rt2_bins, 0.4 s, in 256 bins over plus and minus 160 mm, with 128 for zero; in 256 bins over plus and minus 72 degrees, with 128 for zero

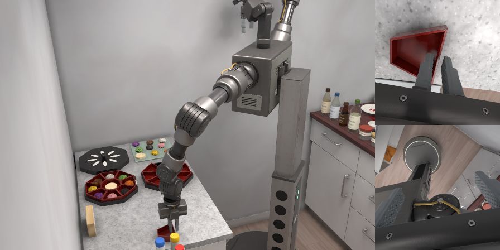R 230 -274 1538, 0 0 -100, 0 -100 0, 110. L 179 657 896, 0 0 -100, -75 -67 0, 15. Base. Camera -502 1705 1936, 45 -79 -42, -88 -48 -3

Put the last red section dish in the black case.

0 128 128 128 128 128 128 0 128 128 125 128 128 128 221 128 128 128
